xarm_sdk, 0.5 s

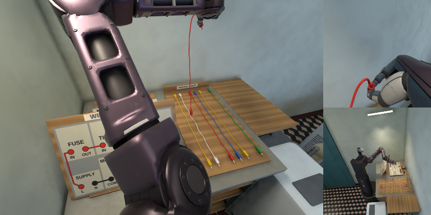R 26 -693 483, 18 -62 -77, -46 -74 49, 2, tips 13 28 104, 15 47 105, 6 38 53, -8 36 46, -19 35 42. Base. Head -80 42. Camera 62 -87 603, 13 -73 -67, -98 -17 0
arm.set_servo_cartesian([25.5, -692.5, 483.3, 147.3, -24.5, -17.0])
arm.set_gripper_position(18)
arm.move_thumb(13.3, 28.4, 103.8)
arm.move_index(14.7, 47.5, 105.4)
arm.move_middle(5.6, 37.9, 52.9)
arm.move_ring(-8.3, 36.0, 46.5)
arm.move_little(-18.6, 35.5, 42.3)
base.move(0.0, 0.0, 0.0)
head.move(-80.0, 42.0)

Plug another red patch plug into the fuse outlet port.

arm.set_servo_cartesian([28.6, -691.8, 483.6, 147.2, -24.4, -17.0])
arm.set_gripper_position(0)
arm.move_thumb(15.0, 42.1, 98.9)
arm.move_index(16.2, 33.3, 99.3)
arm.move_middle(5.6, 37.9, 52.8)
arm.move_ring(-8.4, 35.8, 46.7)
arm.move_little(-18.2, 35.0, 42.7)
base.move(23.7, 11.2, 13.0)
